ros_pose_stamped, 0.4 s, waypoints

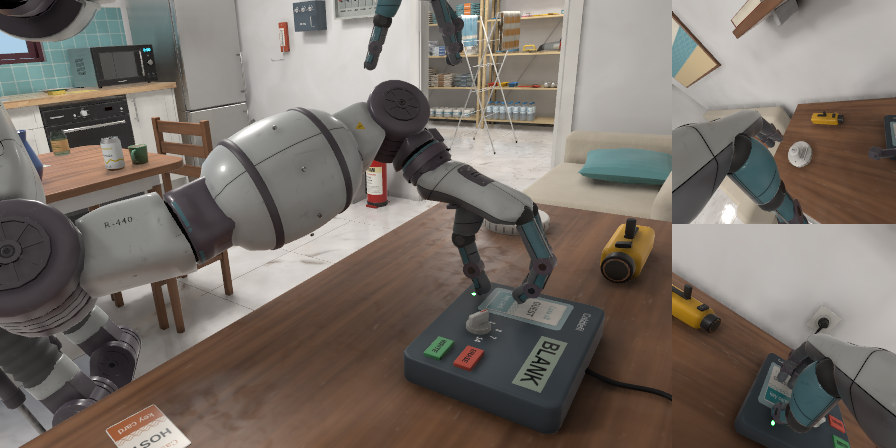R 772 -418 842, 11 -12 -99, 69 -71 16, 34, tips 22 31 153, 33 86 154, 9 85 153. L 740 -102 1112, 0 0 -100, -100 0 0, 119, tips 22 14 152, 30 -130 154, 6 -130 154. Camera 508 -975 1147, 9 94 -34, 99 -12 -6
right_pose: {position: {x: 0.7722, y: -0.4180, z: 0.8419}, orientation: {x: 0.924, y: 0.375, z: 0.031, w: 0.076}}
right_gripper: {position: 0.0343}
right_thumb: {thumb_x: 0.0219, thumb_y: 0.0308, thumb_z: 0.1527}
right_index: {index_x: 0.0333, index_y: 0.0861, index_z: 0.1538}
right_middle: {middle_x: 0.0087, middle_y: 0.0849, middle_z: 0.1531}
left_pose: {position: {x: 0.7403, y: -0.1023, z: 1.1121}, orientation: {x: -0.707, y: 0.707, z: 0.000, w: 0.000}}
left_gripper: {position: 0.1190}
left_thumb: {thumb_x: 0.0215, thumb_y: 0.0135, thumb_z: 0.1519}
left_index: {index_x: 0.0299, index_y: -0.1297, index_z: 0.1536}
left_middle: {middle_x: 0.0058, middle_y: -0.1302, middle_z: 0.1545}

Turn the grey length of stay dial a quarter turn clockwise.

right_pose: {position: {x: 0.7704, y: -0.4156, z: 0.8425}, orientation: {x: 0.924, y: 0.374, z: 0.029, w: 0.069}}
right_gripper: {position: 0.0312}
right_thumb: {thumb_x: 0.0217, thumb_y: 0.0321, thumb_z: 0.1535}
right_index: {index_x: 0.0334, index_y: 0.0846, index_z: 0.1549}
right_middle: {middle_x: 0.0087, middle_y: 0.0847, middle_z: 0.1542}
left_pose: {position: {x: 0.7403, y: -0.1026, z: 1.1120}, orientation: {x: -0.707, y: 0.707, z: 0.000, w: 0.000}}
